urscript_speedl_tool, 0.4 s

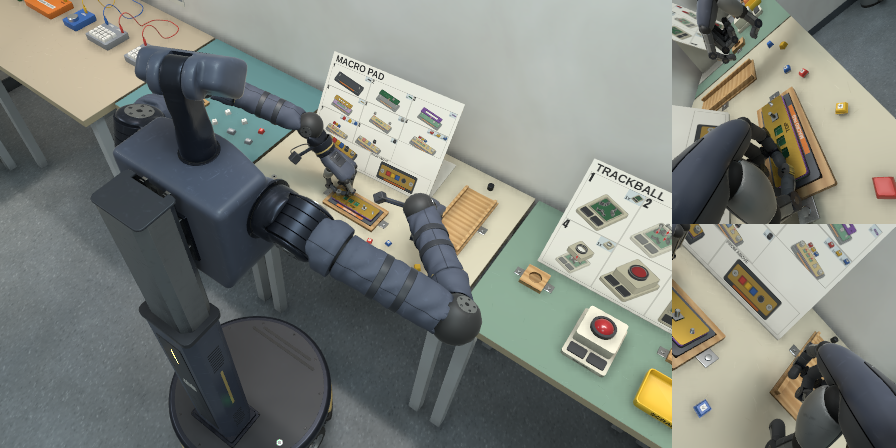R 208 1165 911, 0 100 0, 40 0 92, 32, tips 15 14 108, 16 79 109, 6 43 74, -10 40 66, -21 39 59. L 3 1217 1077, 0 100 0, -84 0 54, 4, tips 20 -33 107, 18 -59 108, 7 -45 63, -10 -42 56, -22 -42 51. Base. Camera 1236, -1 78 62, 100 1 0

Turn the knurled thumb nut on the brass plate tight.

speedl(in_tool([0.000, 0.000, 0.000, 0.00, 0.00, 0.00]), a=5) # right
rq_move(171) # right
set_thumb([0.000, 0.000, 0.000]) # right
set_index([0.000, 0.000, 0.000]) # right
set_middle([0.000, 0.000, 0.000]) # right
set_ring([0.000, 0.000, 0.000]) # right
set_little([0.000, 0.000, 0.000]) # right
speedl(in_tool([0.000, -0.001, 0.000, 0.01, 0.00, -0.19]), a=5) # left
rq_move(255) # left
set_thumb([0.003, 0.041, 0.025]) # left
set_index([-0.008, -0.038, 0.028]) # left
set_middle([0.000, 0.000, 0.000]) # left
set_ring([0.000, -0.001, 0.000]) # left
set_little([0.000, 0.000, 0.000]) # left
set_base([0.000, 0.000, 0.000])
